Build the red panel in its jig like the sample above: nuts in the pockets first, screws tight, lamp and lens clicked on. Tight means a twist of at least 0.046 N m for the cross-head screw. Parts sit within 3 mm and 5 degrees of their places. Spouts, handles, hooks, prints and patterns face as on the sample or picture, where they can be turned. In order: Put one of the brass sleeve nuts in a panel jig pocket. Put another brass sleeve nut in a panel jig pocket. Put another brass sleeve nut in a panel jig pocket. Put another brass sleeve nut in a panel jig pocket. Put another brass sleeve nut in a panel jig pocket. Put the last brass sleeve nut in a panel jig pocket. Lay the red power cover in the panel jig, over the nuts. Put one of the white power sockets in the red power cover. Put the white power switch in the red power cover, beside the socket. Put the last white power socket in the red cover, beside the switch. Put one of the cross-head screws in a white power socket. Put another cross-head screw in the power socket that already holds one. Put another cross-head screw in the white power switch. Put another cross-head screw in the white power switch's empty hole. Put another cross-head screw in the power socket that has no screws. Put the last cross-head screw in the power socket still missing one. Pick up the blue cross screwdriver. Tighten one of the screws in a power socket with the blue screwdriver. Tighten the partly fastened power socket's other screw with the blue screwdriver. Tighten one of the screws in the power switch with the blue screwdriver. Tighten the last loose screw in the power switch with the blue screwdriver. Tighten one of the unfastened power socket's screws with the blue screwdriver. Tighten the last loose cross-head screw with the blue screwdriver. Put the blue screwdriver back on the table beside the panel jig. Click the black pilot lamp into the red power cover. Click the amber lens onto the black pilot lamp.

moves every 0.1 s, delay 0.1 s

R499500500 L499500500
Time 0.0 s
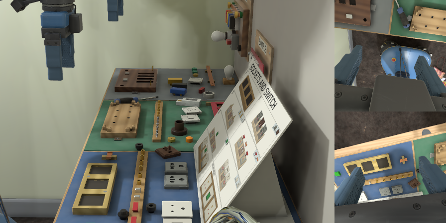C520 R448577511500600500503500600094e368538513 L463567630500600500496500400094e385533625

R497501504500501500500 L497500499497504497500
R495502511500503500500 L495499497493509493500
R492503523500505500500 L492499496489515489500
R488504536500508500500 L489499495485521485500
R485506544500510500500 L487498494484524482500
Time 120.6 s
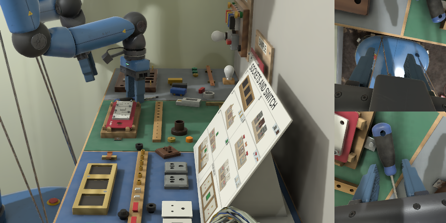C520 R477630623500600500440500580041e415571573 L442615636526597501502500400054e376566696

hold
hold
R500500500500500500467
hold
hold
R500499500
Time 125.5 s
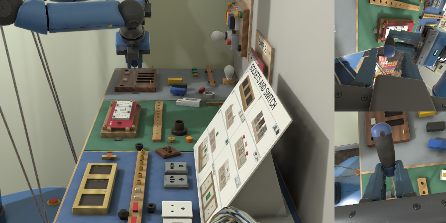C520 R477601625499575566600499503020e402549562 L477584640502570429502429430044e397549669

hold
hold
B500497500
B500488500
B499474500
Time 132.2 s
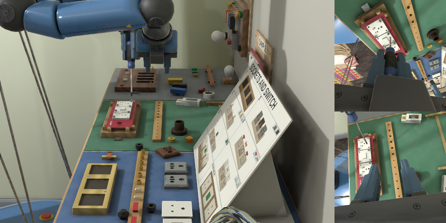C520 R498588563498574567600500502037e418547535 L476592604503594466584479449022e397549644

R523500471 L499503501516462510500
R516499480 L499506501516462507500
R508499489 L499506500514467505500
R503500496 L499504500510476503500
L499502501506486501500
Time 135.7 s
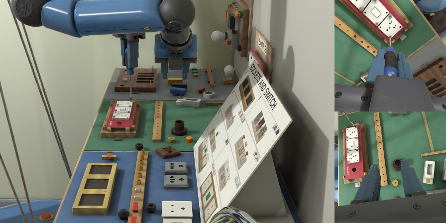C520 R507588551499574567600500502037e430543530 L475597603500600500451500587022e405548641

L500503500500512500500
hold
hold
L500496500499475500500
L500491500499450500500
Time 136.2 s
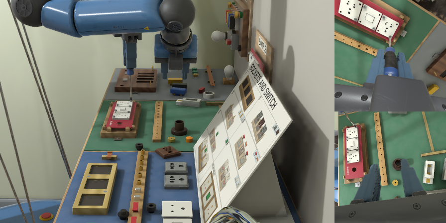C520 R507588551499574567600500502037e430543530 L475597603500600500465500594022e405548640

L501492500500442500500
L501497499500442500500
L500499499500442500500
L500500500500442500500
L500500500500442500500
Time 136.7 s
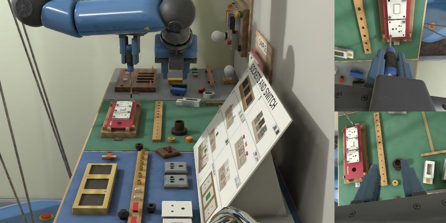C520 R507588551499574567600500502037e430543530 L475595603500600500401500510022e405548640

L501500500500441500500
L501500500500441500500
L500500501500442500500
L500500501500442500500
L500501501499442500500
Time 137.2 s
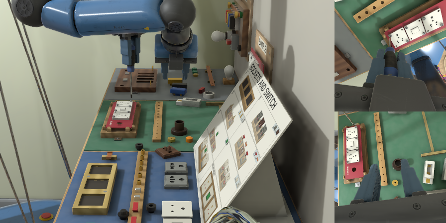C520 R508588551498574567600500502037e430543530 L476595603500600500447501415022e406548640

L500501501499442500500
L500500501500441500500
L500500500500441500500
L500500500500442500500
L499500500500442500500
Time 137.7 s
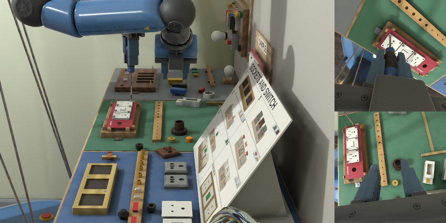C520 R507588551499574567600500502037e430543530 L476595604500600500554500416022e406548640

L499500501500442500500
L499500501500442500500
L499500500500441500500
L499500500500441500500
L499500500500446500500
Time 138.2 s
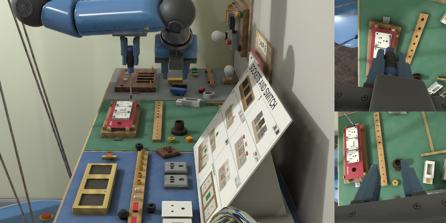C520 R507588551499574567600500502037e430543530 L475596604500600500599500512022e405548640

L500500500500467500500
L500500500500489500500
hold
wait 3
L499499499
hold
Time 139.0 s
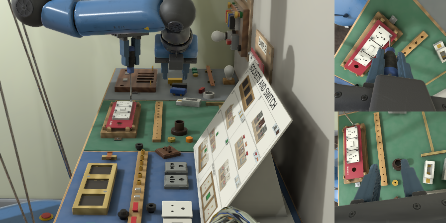C520 R507588551499574567600500502037e430543530 L475596604500600500586500550022e405548640

L500499500500499500500
hold
hold
L500504500500501499500
L500507500500506499500
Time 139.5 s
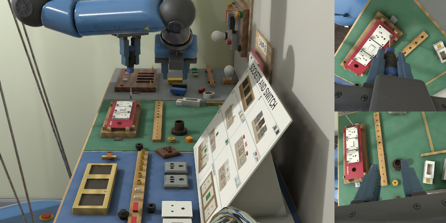C520 R507588551499574567600500502037e430543530 L475596604500600500586500551022e405548640

L500505500500527500500
L500502500500548500500
L500502500500556500500
L501502500500558500500
L501502500500559501500
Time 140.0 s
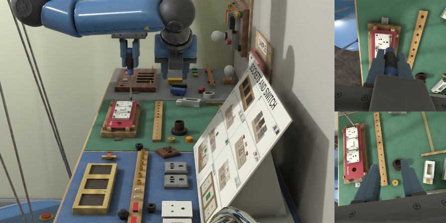C520 R507588551499574567600500502037e430543530 L475597604501600500598500482022e405548641

L501502500500559501500
L500502500499559500500
L500502500499558500500
L500502499500559500500
L500502499500559500500
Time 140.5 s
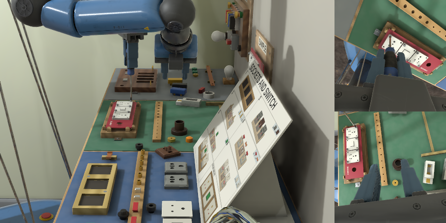C520 R507588551499574567600500502037e430543530 L476597604500600500526500404022e405548640

L499502499500558500500
L499502499500558500500
L499502500500559500500
L499502500499559500500
L499502500499559500500
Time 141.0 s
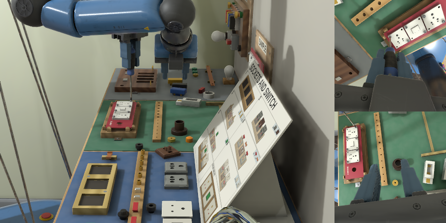C520 R507588551499574567600500502037e430543530 L475597603500600500425500434022e406548640

L499502500500559500500
L499502500500559500500
L499502500500559500500
L499502500500559500500
L499502500500559500500
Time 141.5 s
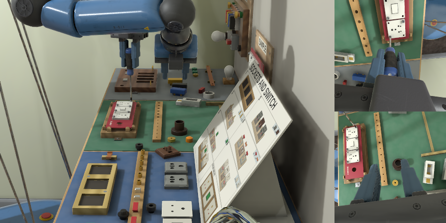C520 R507588551499574567600500502037e430543530 L475597603500600500408500539022e405548640

L499502501500558500500
L500502501499554500500
L500501501499533500500
L500499500500507500500
L500495499500477500500
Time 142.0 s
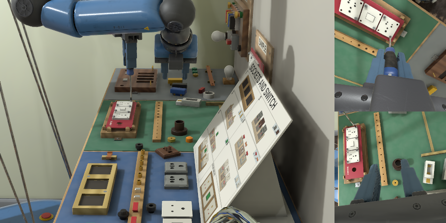C520 R507588551499574567600500502037e430543530 L475597604500600500467500594022e405548641

L500492499500455500500
L500494499500445500500
L500498500500442500500
L500500500500442500500
L500501500500442500500
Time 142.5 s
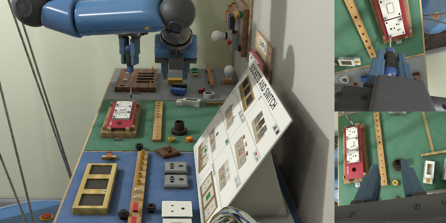C520 R507588551499574567600500502037e430543530 L475595603500600500405500532022e405548640

L501500500500442500500
L501500500500442500500
L501500500500441500500
L500500500500441500500
L500500501499442500500
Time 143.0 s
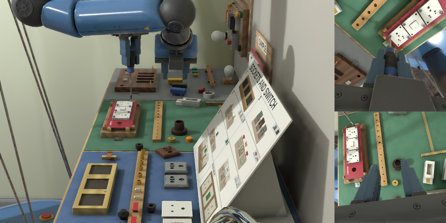C520 R507588551499574567600500502037e430543530 L476595603500600500430500429022e406548640

L500500501499442500500
L500500501500441500500
L500500500500441500500
L500499500500442500500
L500499501500442500500
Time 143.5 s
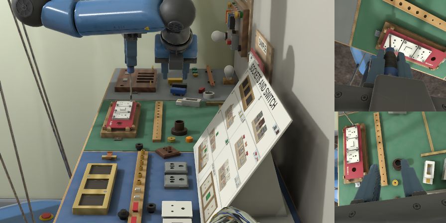C520 R507588551499574567600500502037e430543530 L476596603500600500534500406022e405548640

L500500501500442500500
L499500501500442500500
L499500500500441500500
L499500500500441500500
L499500500500442500500
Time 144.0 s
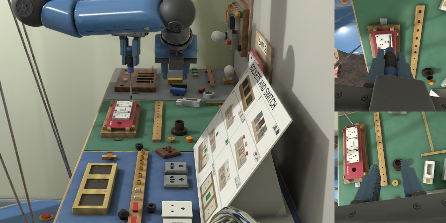C520 R507588551499574567600500502037e430543530 L475596604500600500599500490022e405548640

L499500500500446500500
L499500500500467499500
L500499500500489499500
L500499500500498500500
hold
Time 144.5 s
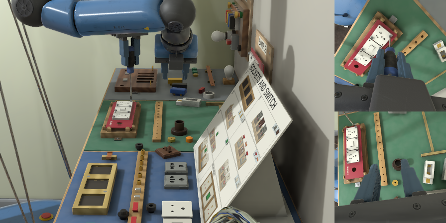C520 R507588551499574567600500502037e430543530 L475596604500600500586500551022e405548641

L500501500
L500504500500501500500
L500506500500506500500
L500504500500526500500
L500503500500547500500
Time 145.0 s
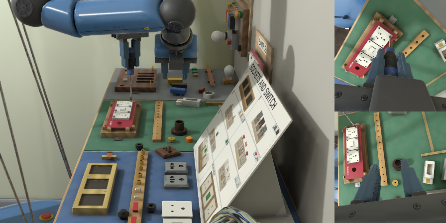C520 R507588551499574567600500502037e430543530 L475597604500600500591500542022e405548641

L500502500500557500500
L501502500500559500500
L501502500500558501500
L500502500500558500500
L500502500500559500500
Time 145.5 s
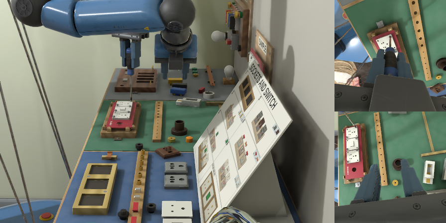C520 R507588551499574567600500502037e430543530 L476597604500600500581500441022e405548640

L500502500500559500500
L500502500500559500500
L500502500500558500500
L500502499500558500500
L499502499500559500500
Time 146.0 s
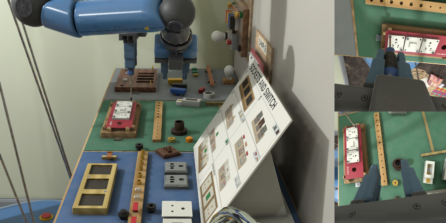C520 R507588551499574567600500502037e430543530 L476597603500600500482500402022e405548640

L499502500500559500500
L499502500500559500500
L499502500500558500500
L499502500500558500500
L499502500500559500500
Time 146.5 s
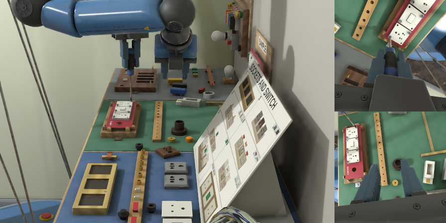C520 R507588551499574567600500502037e430543530 L475597603500600500404500473022e405548640

L499502500500559500500
L499502500500559500500
L499502501500559500500
L499502501499559500500
L500502501499554500500
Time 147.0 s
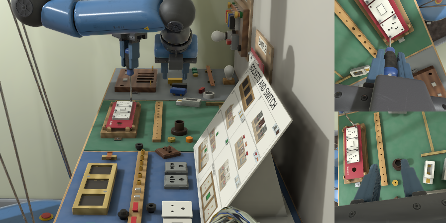C520 R507588551499574567600500502037e430543530 L475597603500600500434500575022e405548640

L500501500500533500500
L500499500500506500500
L500496500500477500500
L500493500500455500500
L500494499500445500500
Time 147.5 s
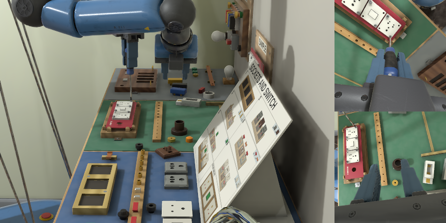C520 R508588551498574567600500502037e430543530 L475596603500600500445500583022e405548641

L500497499500442500500
L500499500500442500500
L500500500500442500500
L501501500500442500500
L501500500500442500500
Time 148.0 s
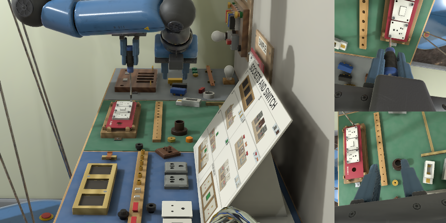C520 R507588551499574567600500502037e430543530 L475595603500600500401500488022e405548640

L500500500500442500500
L500500500500442500500
L500500501500441500500
L500500501500441500500
L500500501500442500500
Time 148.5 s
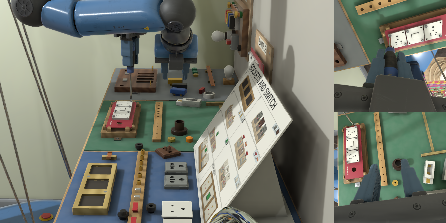C520 R507588551499574567600500502037e430543530 L475596603500600500468500405022e406548640

L500500501500442500500
L500500500500442500500
L500500500500442500500
L500499500500441500500
L499499501500441499500
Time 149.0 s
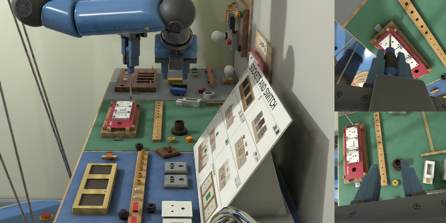C520 R507588551499574567600500502037e430543530 L476596604499600500571501430022e406548640

L499500501500442499500
L499500500500442500500
L499500500500442500500
L499500500500446500500
L499500500500466500500
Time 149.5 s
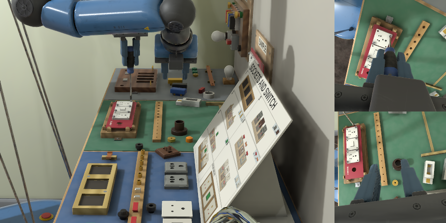C520 R507588551499574567600500502037e430543530 L475596604500600500595500532022e405548641

hold
L500499500500498500500
hold
hold
L500504500500501500500
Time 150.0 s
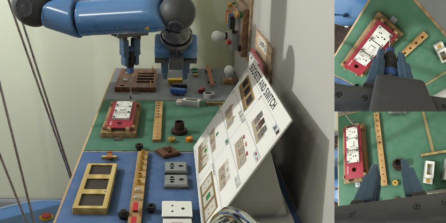C520 R507588551499574567600500502037e430543530 L475596604500600500586500551022e405548641

L500507500500506500500
L500504500500526500500
L500503500500547500500
L500502500500557500500
L500502500499559500500
